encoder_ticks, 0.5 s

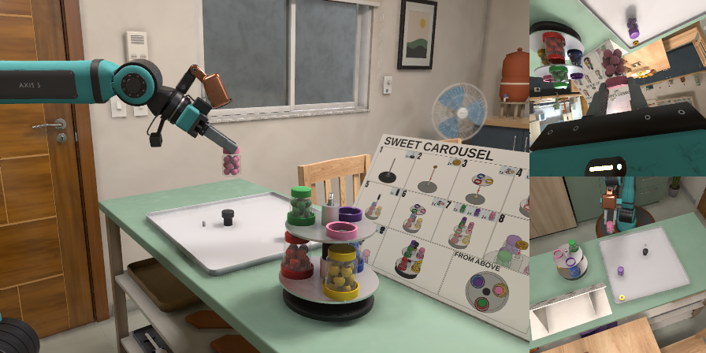R joints 17 -23 113 8 37 -9, 578 -139 255, 79 -16 -60, 20 98 1, 34. Camera 328 -1010 400, 34 91 -23, 94 -35 0
2242,1785,3336,2137,2468,1942,34

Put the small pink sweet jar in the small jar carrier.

2375,1890,3216,2195,2487,1865,0
